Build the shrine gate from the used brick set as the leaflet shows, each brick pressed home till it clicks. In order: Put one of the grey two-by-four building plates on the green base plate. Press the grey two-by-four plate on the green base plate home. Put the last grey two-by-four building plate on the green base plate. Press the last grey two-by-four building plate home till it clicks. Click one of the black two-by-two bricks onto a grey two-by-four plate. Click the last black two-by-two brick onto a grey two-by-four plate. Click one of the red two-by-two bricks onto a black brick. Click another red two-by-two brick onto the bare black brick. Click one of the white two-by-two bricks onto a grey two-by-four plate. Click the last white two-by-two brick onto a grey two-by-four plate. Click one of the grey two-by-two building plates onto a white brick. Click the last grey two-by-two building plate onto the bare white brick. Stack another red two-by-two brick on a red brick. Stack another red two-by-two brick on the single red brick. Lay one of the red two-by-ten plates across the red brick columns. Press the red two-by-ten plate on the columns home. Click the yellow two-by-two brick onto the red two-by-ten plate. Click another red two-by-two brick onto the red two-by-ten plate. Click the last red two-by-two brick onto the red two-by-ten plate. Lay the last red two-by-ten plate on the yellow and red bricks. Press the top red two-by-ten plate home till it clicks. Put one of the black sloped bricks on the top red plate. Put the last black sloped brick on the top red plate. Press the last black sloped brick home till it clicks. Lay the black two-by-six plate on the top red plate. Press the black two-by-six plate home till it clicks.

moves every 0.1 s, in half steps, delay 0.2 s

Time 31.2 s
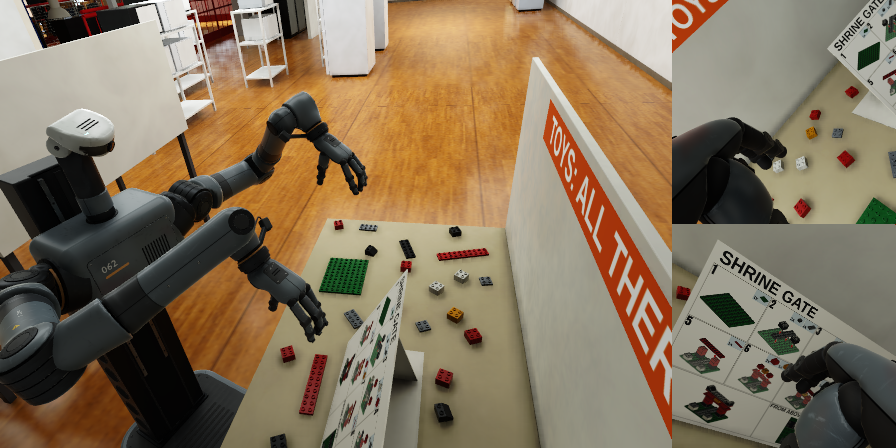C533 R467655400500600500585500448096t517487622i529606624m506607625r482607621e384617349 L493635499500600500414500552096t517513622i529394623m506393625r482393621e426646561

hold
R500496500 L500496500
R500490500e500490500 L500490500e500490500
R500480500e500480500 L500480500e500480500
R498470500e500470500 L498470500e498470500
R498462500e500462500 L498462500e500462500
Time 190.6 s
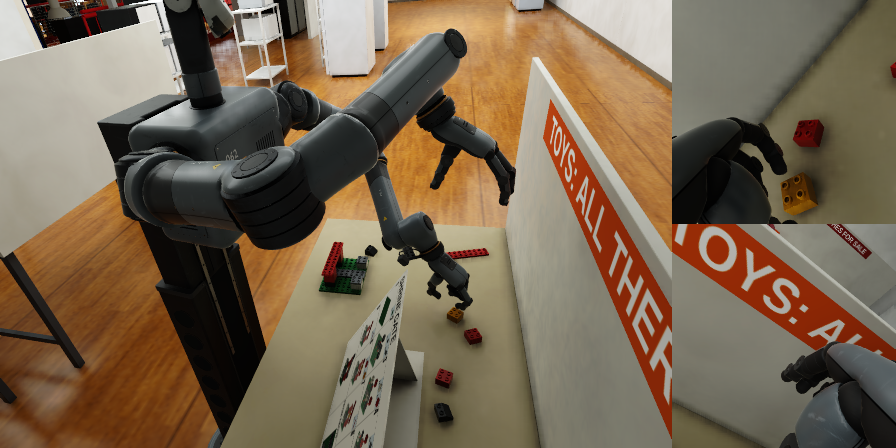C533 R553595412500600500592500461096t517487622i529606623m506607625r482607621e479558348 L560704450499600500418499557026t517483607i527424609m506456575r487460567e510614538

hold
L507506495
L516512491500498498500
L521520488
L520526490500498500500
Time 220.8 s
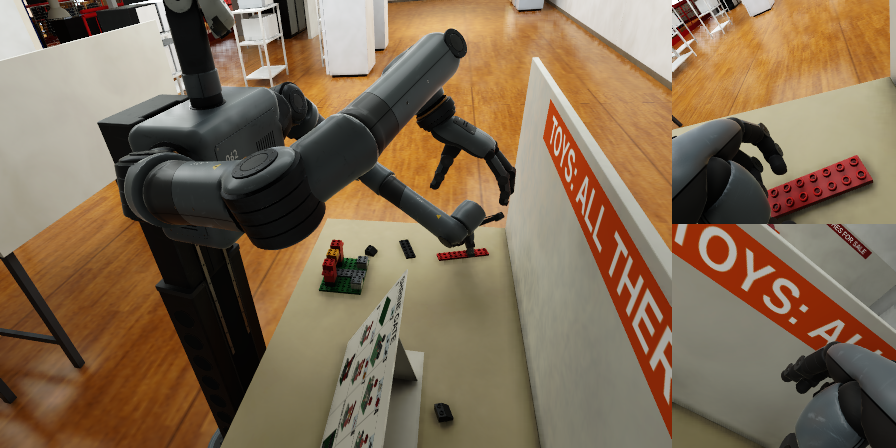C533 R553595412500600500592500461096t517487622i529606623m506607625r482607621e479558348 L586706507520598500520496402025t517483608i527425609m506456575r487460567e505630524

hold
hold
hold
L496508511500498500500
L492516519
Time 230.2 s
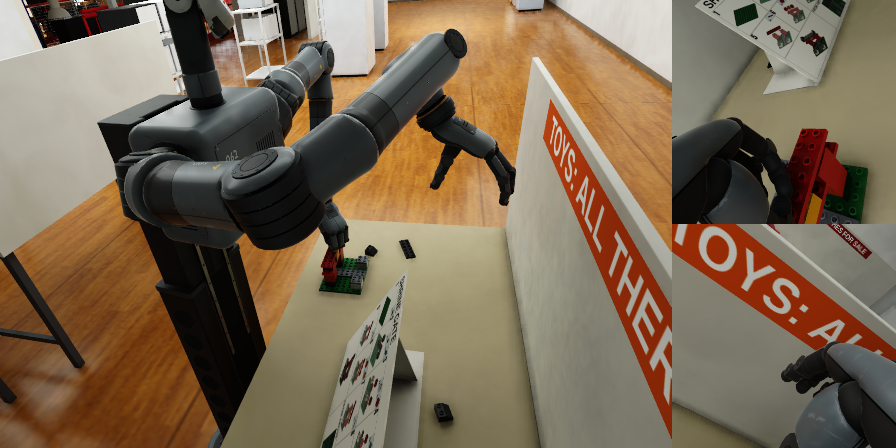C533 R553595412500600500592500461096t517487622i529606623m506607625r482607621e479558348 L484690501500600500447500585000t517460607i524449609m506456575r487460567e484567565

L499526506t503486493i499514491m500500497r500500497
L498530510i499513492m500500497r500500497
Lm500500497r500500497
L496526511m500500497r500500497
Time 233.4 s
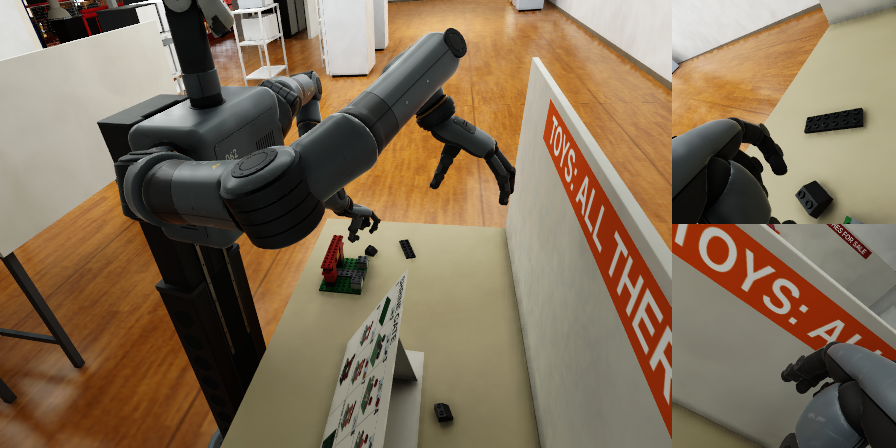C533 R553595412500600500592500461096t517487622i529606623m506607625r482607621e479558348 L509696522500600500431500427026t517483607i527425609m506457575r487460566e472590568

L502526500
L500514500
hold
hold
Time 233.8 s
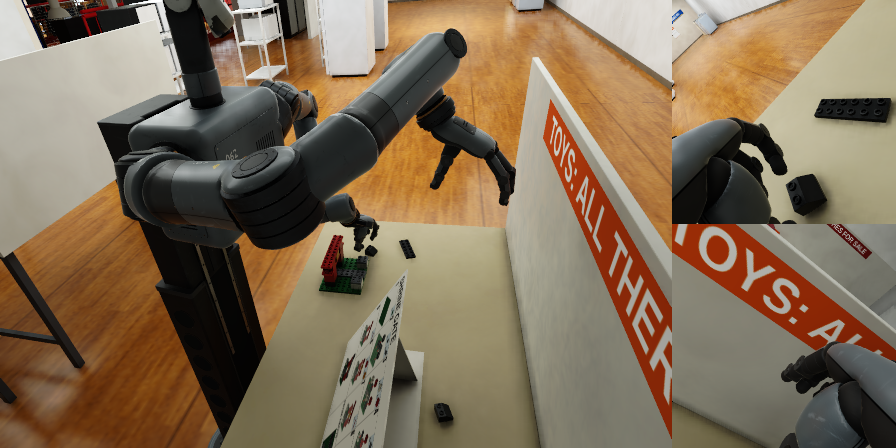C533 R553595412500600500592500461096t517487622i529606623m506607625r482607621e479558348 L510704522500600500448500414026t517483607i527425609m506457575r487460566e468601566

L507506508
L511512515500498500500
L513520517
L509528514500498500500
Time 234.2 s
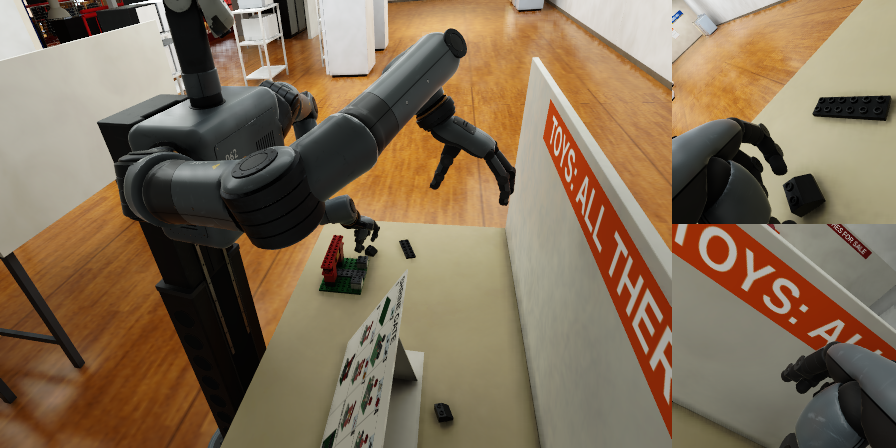C533 R553595412500600500592500461096t517487622i529606623m506607625r482607621e479558348 L511706524500600500448500415026t517483607i527425609m506457575r487460566e468602565

L506530509
L502526502t500498500i500503499
L500520500t500495500i499505499e505514495
L500514500
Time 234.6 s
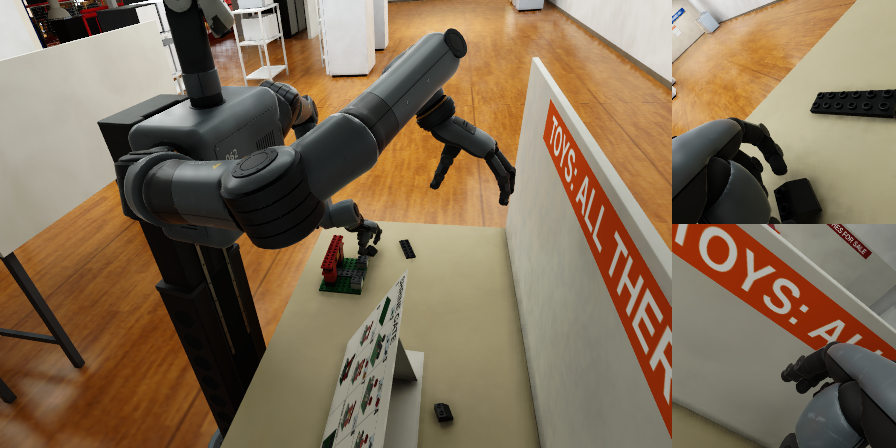C533 R553595412500600500592500461096t517487622i529606623m506607625r482607621e479558348 L512711526500600500449500414025t517483607i527425609m506457575r487460566e468605564

Li499505500
L500502500t500498500i499504500
Lt500498500i500504500
Lt500502500i500500501
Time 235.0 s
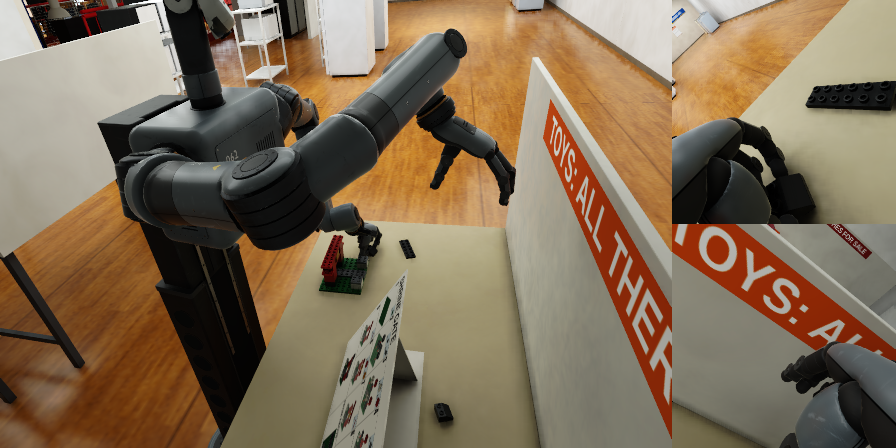C533 R553595412500600500592500461096t517487622i529606623m506607625r482607621e479558348 L512714526500600500449500414018t517478607i526431609m506457575r487460566e468607564

Lt501496499i500505498m500500498r500500499
Lt501490497i499510495m500500497r500500497
L500498500t502485496i499514493m500500497
L500486500m500500497r500500497
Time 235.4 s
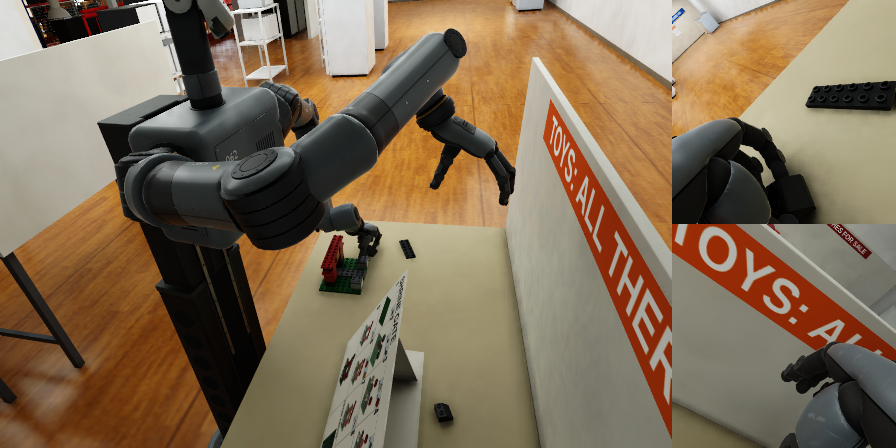C533 R553595412500600500592500461096t517487622i529606623m506607625r482607621e479558348 L512714526500600500449500414016t517477607i526433608m506456574r487460566e468607564

L500470500500502500500t503485495i499515493m500500497r500500497
L498454500500512500500t503484495m500500497r500500497
L500442500500524500500i499516493m500500497r500500497
L500434502500540500500t503485495m500500497r500500497
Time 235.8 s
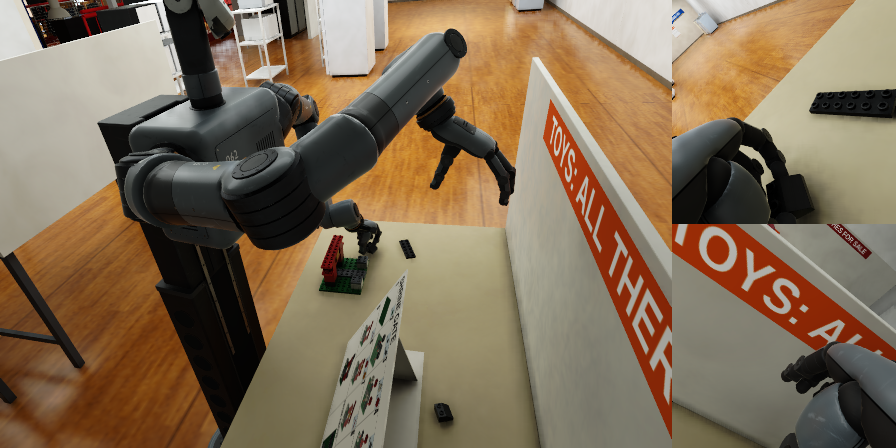C533 R553595412500600500592500461096t517487622i529606623m506607625r482607621e479558348 L512710526500600500448500415014t516475607i526433608m506456570r487460562e469604565

L500430500500550500500
L492434498500556500500m500500497r500499498
L485442495500558500500
L471452490500558500500
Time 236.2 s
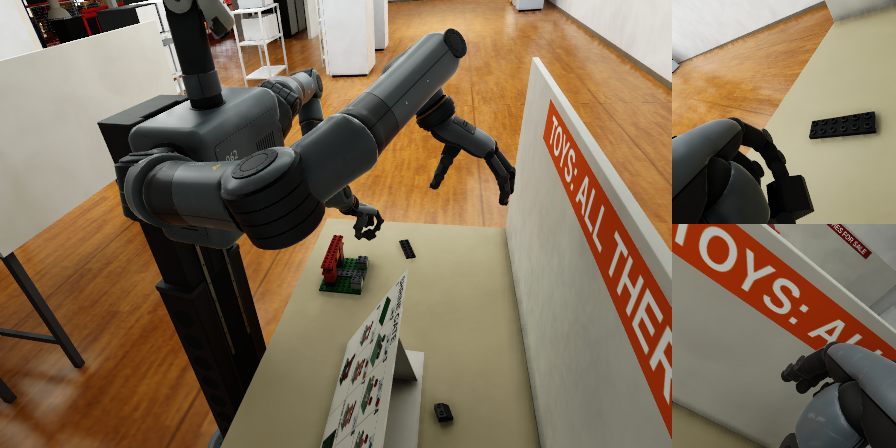C533 R553595412500600500592500461096t517487622i529606623m506607625r482607621e479558348 L512695526500600500424500435014t516475608i526434609m506456567r487460559e473586568

L460462486500558500500m500499498r500499499
L450474484500556500500
L444484482500554500500
L442490482498552500500
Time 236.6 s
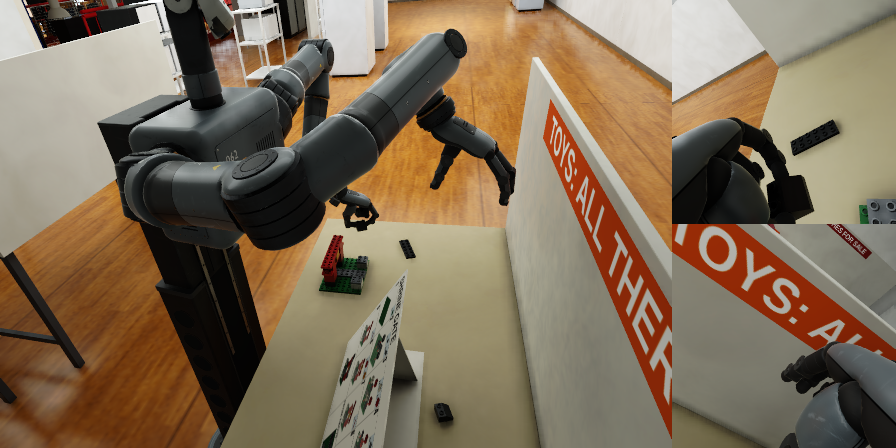C533 R553595412500600500592500461096t517487622i529606623m506607625r482607621e479558348 L505686524500600501404500473014t516475608i526434609m506456564r487458557e484565565

L442494484498546502500
L452500486500536502500
L462506488500526500500
L473512490500514500500
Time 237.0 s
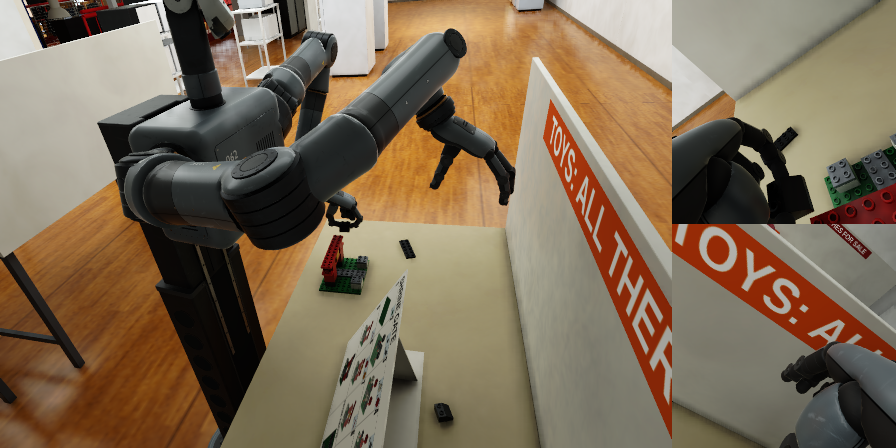C533 R553595412500600500592500461096t517487622i529606623m506607625r482607621e479558348 L493684520500600501400500509014t516475608i526434609m506455563r487458557e487560562

L485514495
L495510497
hold
L500500500
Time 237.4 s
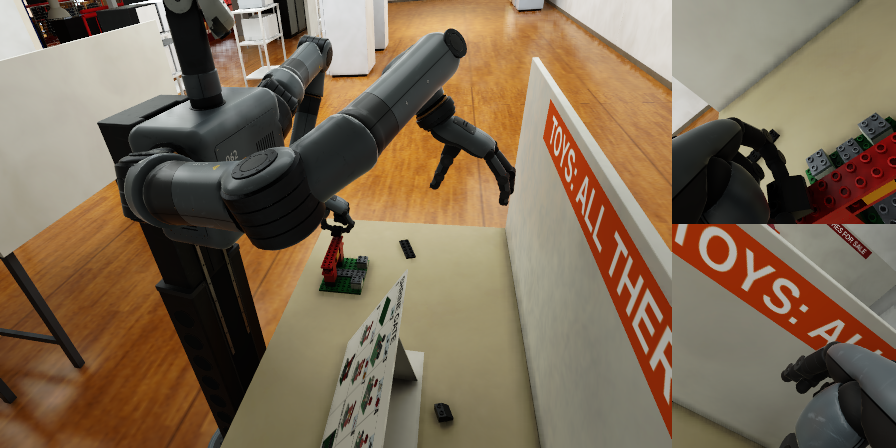C533 R553595412500600500592500461096t517487622i529606623m506607625r482607621e479558348 L488686518500600501402500518014t516475608i526434609m506455563r487458557e483563565

hold
L500500500498498500500
L498502500498492500500
L496506499498484500500
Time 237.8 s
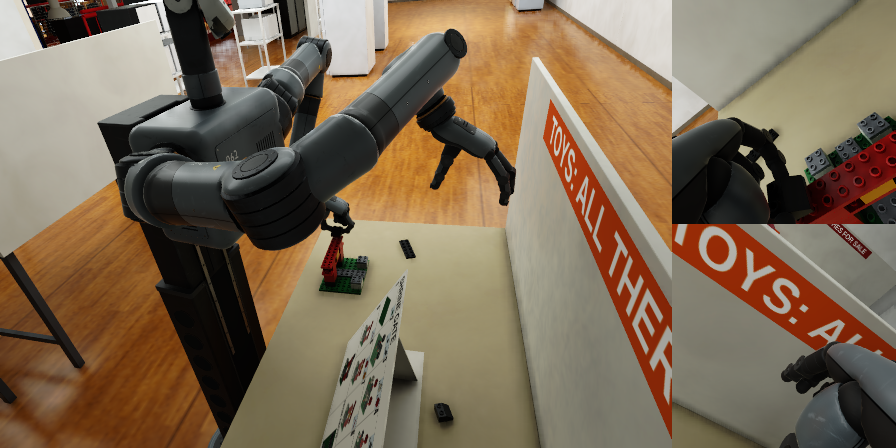C533 R553595412500600500592500461096t517487622i529606623m506607625r482607621e479558348 L488686518500600501402500518014t516475608i526434609m506455563r487458557e482564565

hold
hold
Lt505485494i499516491r500499499
hold
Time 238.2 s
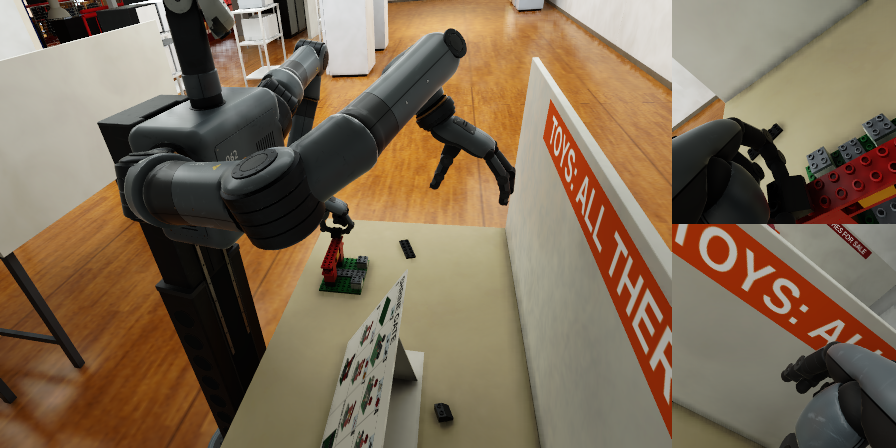C533 R553595412500600500592500461096t517487622i529606623m506607625r482607621e479558348 L487687518500600499401500510014t516475608i526434609m506455563r487458557e480566566

hold
L498504500500498498500
L498508500
L500506500502500500500
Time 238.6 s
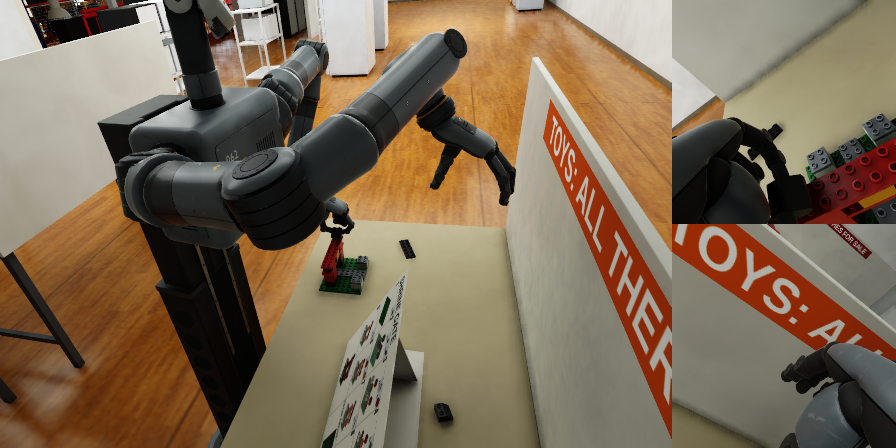C533 R553595412500600500592500461096t517487622i529606623m506607625r482607621e479558348 L488687518500600500401500510014t516475608i526434609m506455563r486457556e480566566

L500504500
L500506498500500500500
L500508500
L500510502
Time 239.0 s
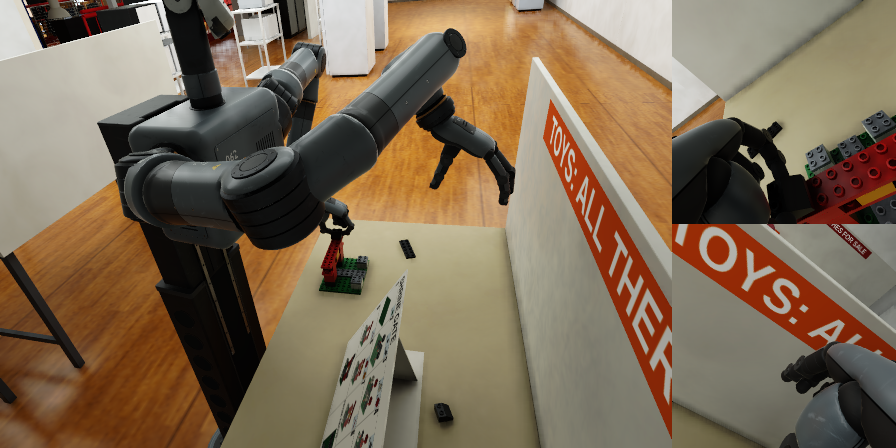C533 R553595412500600500592500461096t517487622i529606623m506607625r482607621e479558348 L487689518500600500400500510014t517475608i526434609m506455563r486457556e478567567

L499514504
L499520504
L499522504
L499520506t502485495i499516493
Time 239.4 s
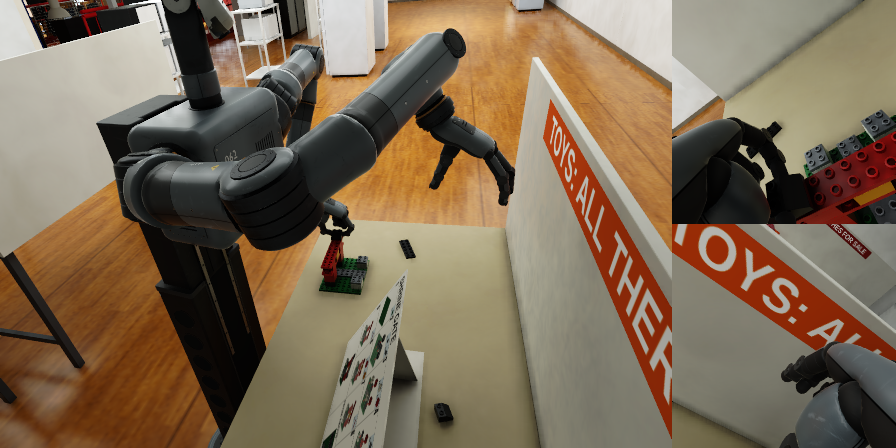C533 R553595411500600500592500461096t517487622i529606623m506607625r482607621e479558348 L487690518501600500400501510014t517475607i526433608m506455563r486457556e477569567

hold
hold
L500506502
L500502500t502489496i499512496
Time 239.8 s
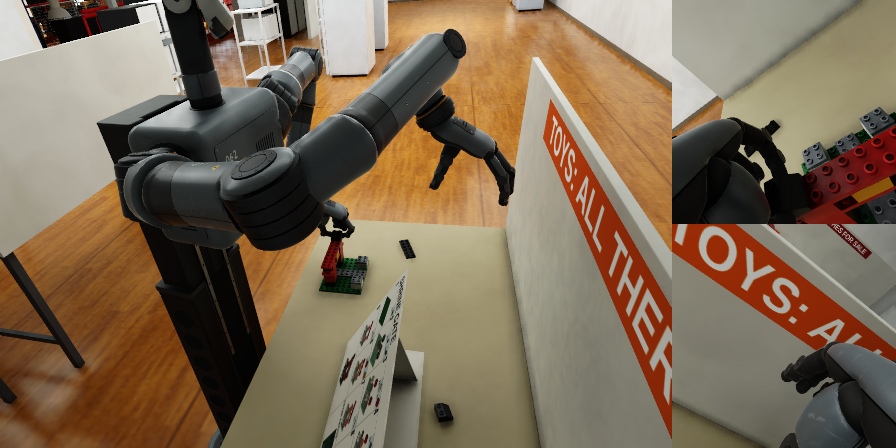C533 R553595412500600500592500461096t517487622i529606623m506607625r482607621e479558348 L487691518501600500400501510014t517475607i526433607m506455563r486457556e476570568

L500500500t501496499i500504499
L500498500t500501500i500499500
L500498500t500502500
L500494500t500502500i500498500
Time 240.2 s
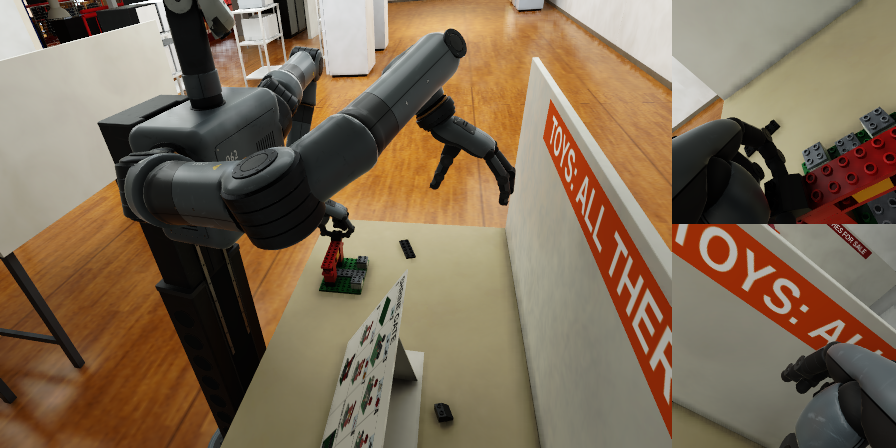C533 R553595412500600500592500461096t517487622i529606623m506607625r482607621e479558348 L487691518501600500400501510015t516475607i526433608m506455563r486457556e476570568

L500482500t500503500i500498500
L503468496t500506501i500494500m500500502r500501502
L513460484500504500500t501505500m500500506r500501505
L527460469500506500500i500496501m500502507r500501505
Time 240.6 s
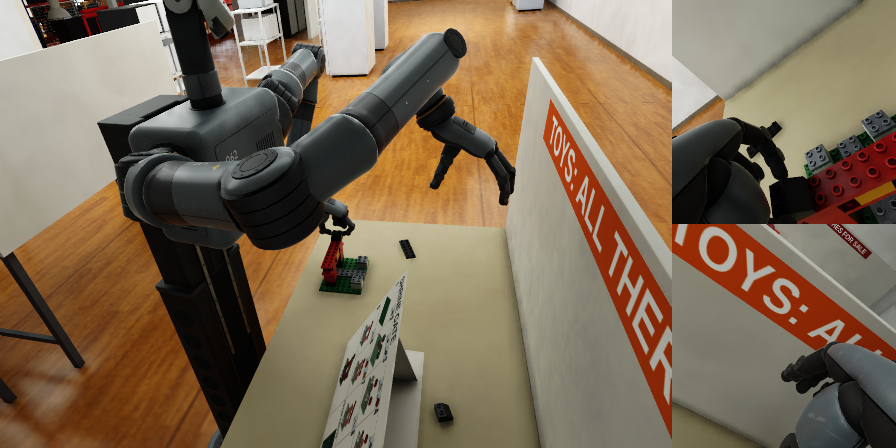C533 R553595412500600500592500461096t517487622i529606623m506607625r482607621e479558348 L487688518501600500400501510019t516479608i526430608m506455563r486457556e478568567

L546478448500510500500i500498501m500501507r500501505
L561498431500516500500m500500506r500501505
L572512419500520500500r500501505
L578516412500522500500e471580521
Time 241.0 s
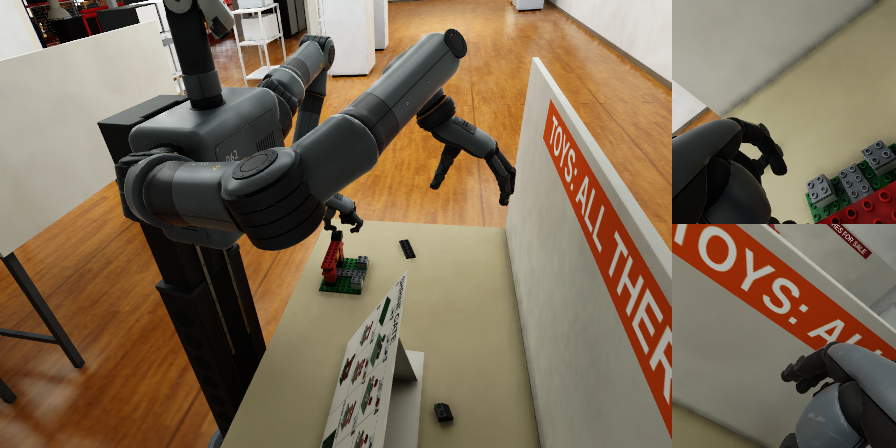C533 R553595411500600500592500461096t517487622i529606623m506607625r482607621e479558348 L495682510501600500401501516025t517483608i527425609m506457572r487459562e485562564

Re500498500 L577516414500522500500e483590511
L575516415500524500500
L569516423498522500500
L562514429498518500500
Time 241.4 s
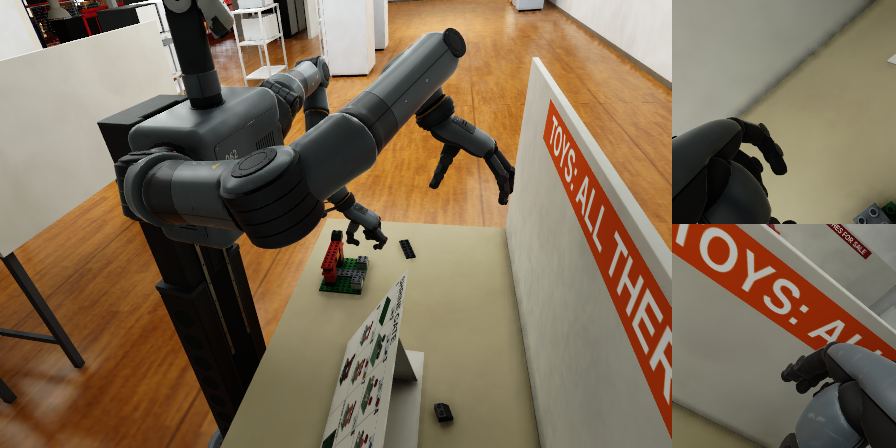C533 R553595412500600500592500461096t517487622i529606623m506607625r482607621e479558348 L511685492500600501405500531026t517483608i527425609m506456574r487459566e480578567

L553510442500514500500
L546508448500510500500
L537508459500508500500
L532508464500506498500
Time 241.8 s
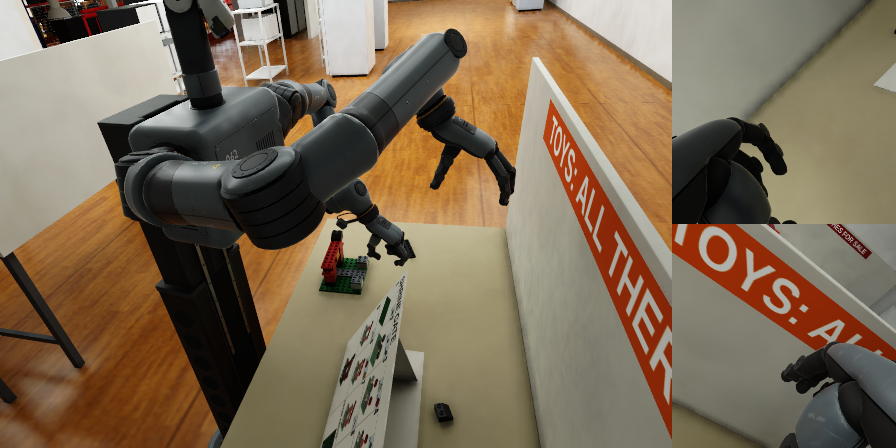C533 R553595412500600500592500461096t517487622i529606623m506607625r482607621e479558348 L524688477500600500410500543026t517483608i527425609m506456574r487459566e483594564

L524506472
L518502481
L508500489
Le508496500
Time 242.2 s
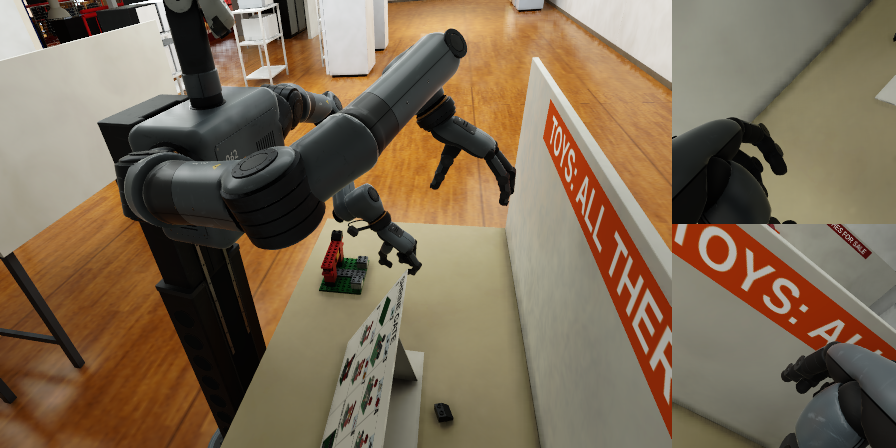C533 R553595412500600500592500461096t517487622i529606623m506607625r482607621e479558348 L531690470500600500411500546026t517483608i527425609m506456574r487459566e487603560

hold
hold
B500500499
B502500489
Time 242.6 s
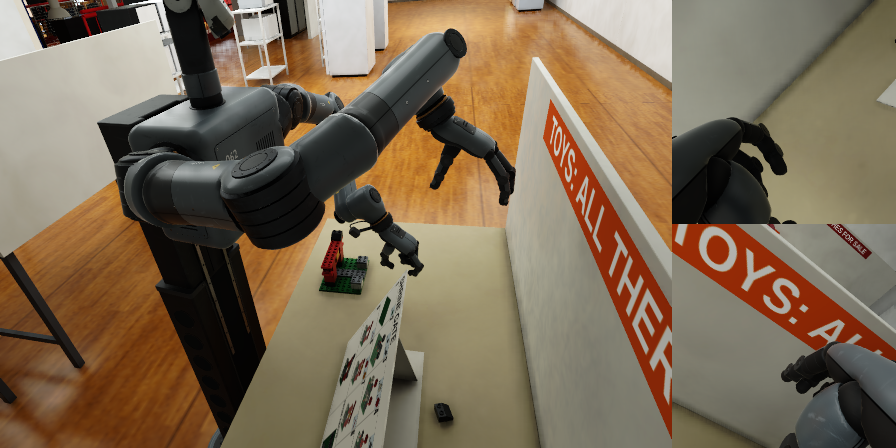C533 R553595412500600500592500461096t517487622i529606623m506607625r482607621e479558348 L531690469500600500411500545026t517483608i527425609m506456574r487459566e488603559

B505500471
R501500496 L502500498500502500500 B508500452
L503502494 B509500444
B509500448
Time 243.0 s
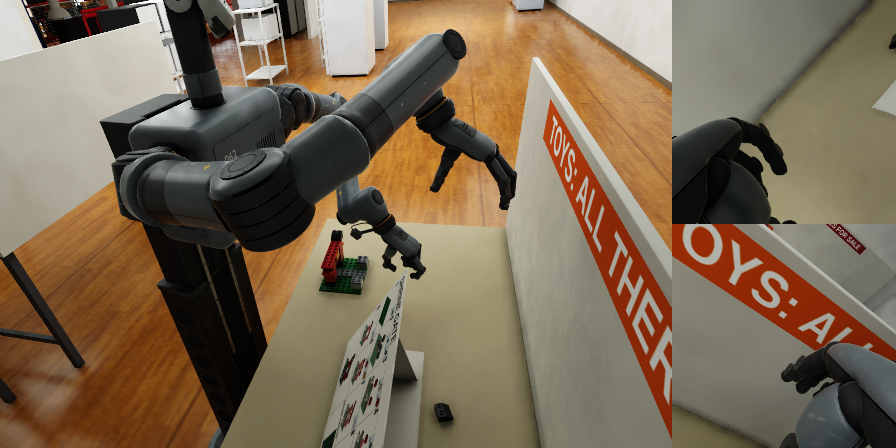C533 R552595406500600499590499457096t517487622i529606623m506607625r482607621e476558346 L533690464501600500413501550026t517483608i527425609m506456574r487459566e492603557

B506500464
L498498504 B503500484
L498498508
hold
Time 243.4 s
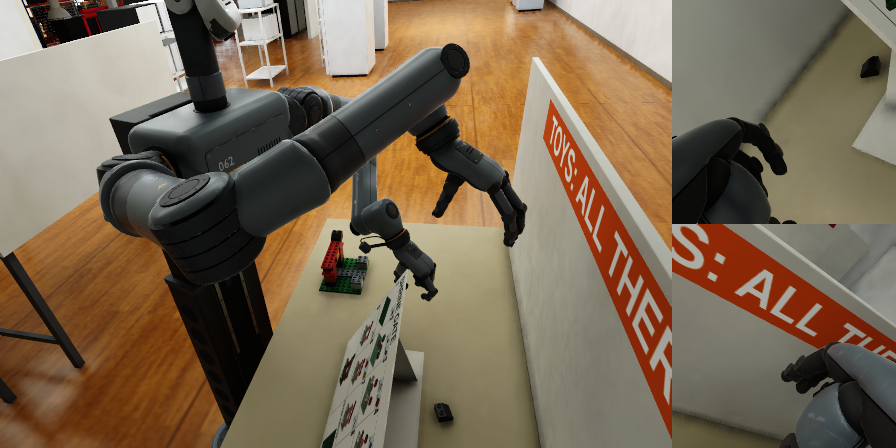C533 R548596385500600500584500445096t517487622i529606623m506607625r482607621e463558338 L537690446500600500421500562026t517483608i527425609m506456574r487459566e510603544

R500500504
hold
hold
R500500498
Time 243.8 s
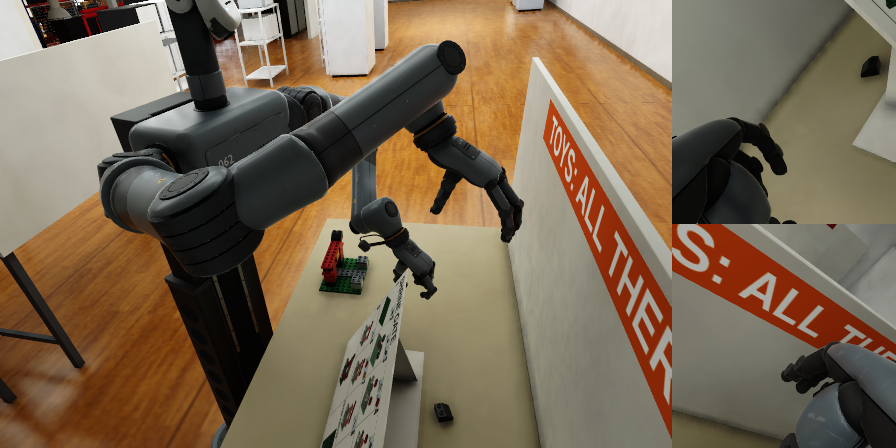C533 R548595388500600499584500446096t517487622i529606623m506607625r482607621e463558338 L537690448500600500421500561026t517483608i527425609m506456574r487459566e511603544

hold
hold
L504508504
L512518508498502502500
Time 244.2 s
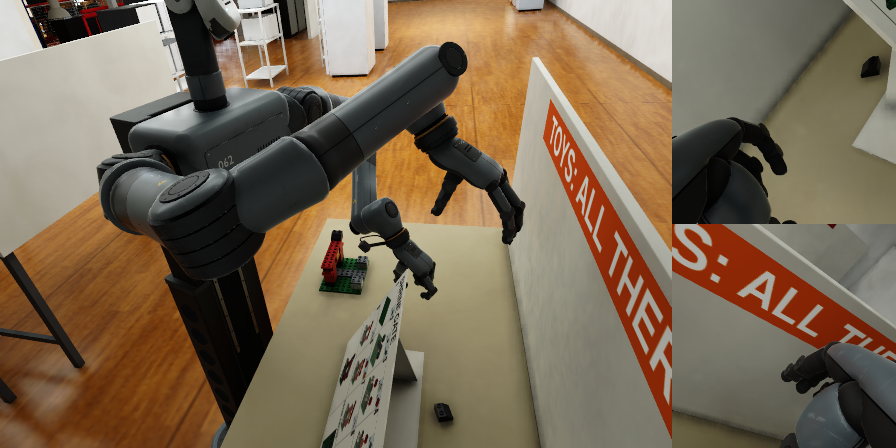C533 R548595387500600500584500445096t517487622i529606623m506607625r482607621e463558338 L537690448500600500421500561026t517483608i527425609m506456574r487459566e510603544

L521530521498504502500
L533538535498506504500
L547536553496510504500
L560526568494512506500
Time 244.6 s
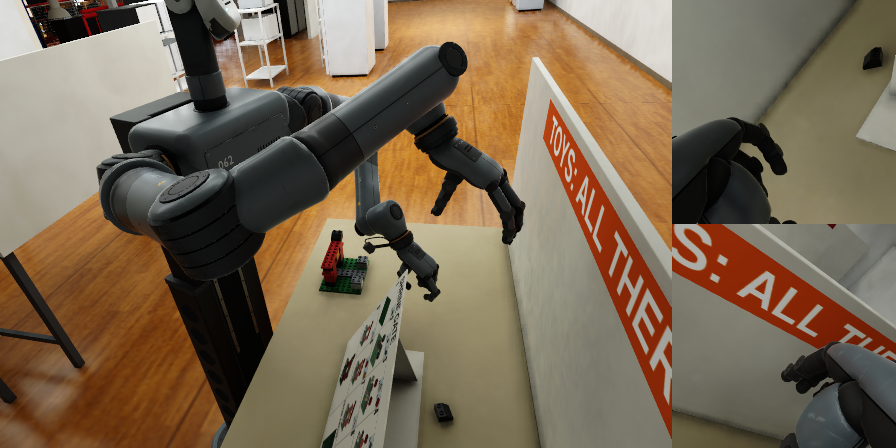C533 R548595387500600500584500445096t517487622i529606623m506607625r482607621e463558338 L540695451499600499422500563026t517483608i527425609m506456574r487459566e510603545

L566518574494512506500
L564514570494512508500
L559514544494514508500
L550512505494514508500
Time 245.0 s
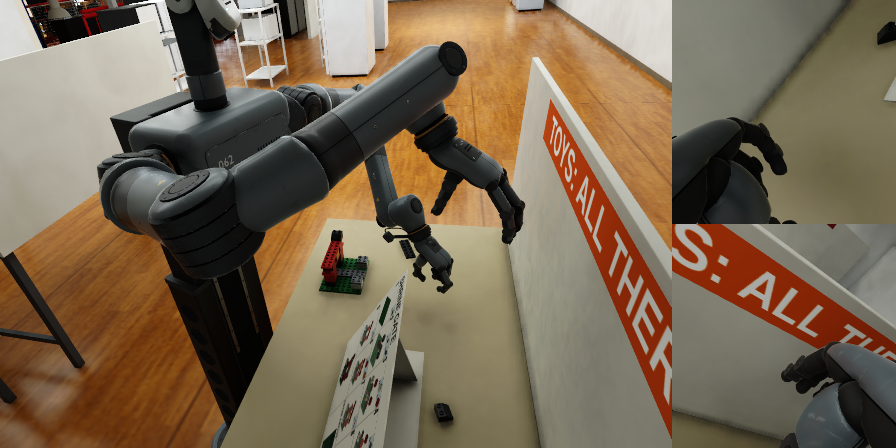C533 R548595387500600500584500445096t517487622i529606623m506607625r482607621e463558338 L552700465495600496428499570026t517483608i527425609m506456574r487459566e510596547

L521510459496514508500
L494506422496514510500
L476502405496516510500
L472502403496516510500
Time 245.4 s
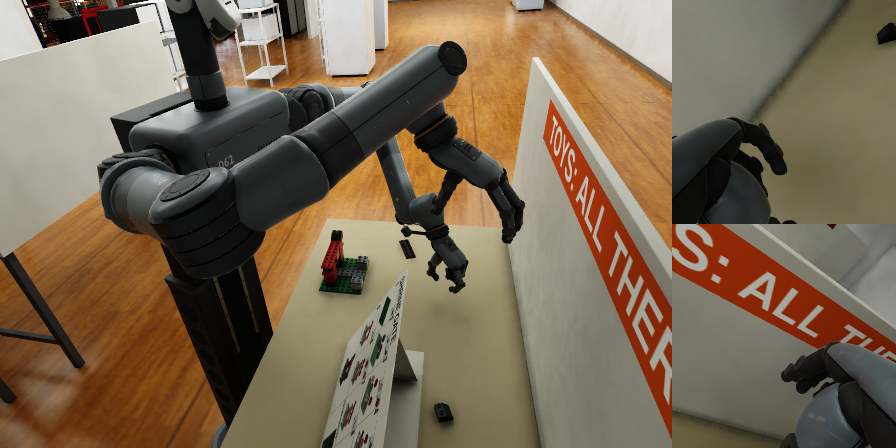C533 R548595387500600500584500445096t517487622i529606623m506607625r482607621e463558338 L560703463487599493436498577026t517483608i527425609m506456574r487459566e517594543

L470502403496516510500
L472502403496516510500
R500500500 L474502403498516510500
R500500500 L476504405498516510500
